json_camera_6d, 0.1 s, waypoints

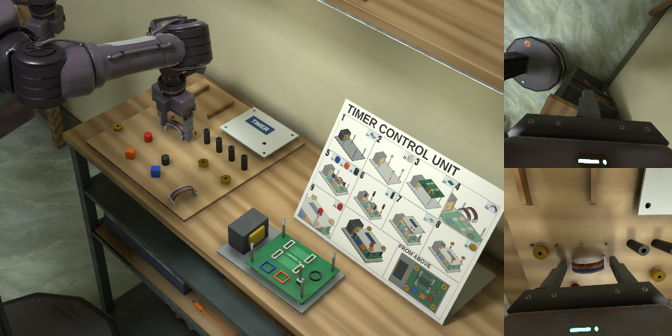R -194 -102 2040, 0 75 67, 74 45 -50, 81. L -526 -300 2101, 1 75 66, 35 -62 70, 0. Base. Camera 1307, 0 -75 -66
{"right": {"position": [-0.194, -0.102, 2.040], "rotation": [0.674, -0.493, 0.550, 0.739, 0.447, -0.504], "gripper": 0.081}, "left": {"position": [-0.526, -0.300, 2.101], "rotation": [-0.937, -0.227, 0.267, 0.351, -0.620, 0.702], "gripper": 0.000}, "base": [0.000, 0.000, 0.000]}

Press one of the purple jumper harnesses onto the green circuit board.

{"right": {"position": [-0.194, -0.103, 2.040], "rotation": [0.670, -0.496, 0.552, 0.742, 0.442, -0.503], "gripper": 0.041}, "left": {"position": [-0.525, -0.299, 2.101], "rotation": [-0.933, -0.240, 0.269, 0.360, -0.615, 0.701], "gripper": 0.000}, "base": [0.000, 0.000, 0.000]}
